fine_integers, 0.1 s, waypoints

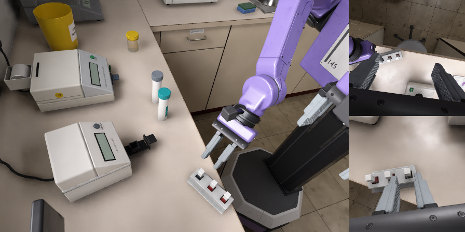R 596 102 81, 57 29 -77, 46 -89 0, 28. L 485 215 287, 0 0 -100, 0 100 0, 94. Camera 815 313 573, -26 -58 -77, -95 30 9
59644,10155,8079,-27296,-6660,-9965,2832,48504,21463,28715,-11,31414,-4,9400

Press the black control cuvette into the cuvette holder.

61932,11206,5251,-27297,-6665,-9881,2832,48502,21454,28723,-13,31414,-4,9400
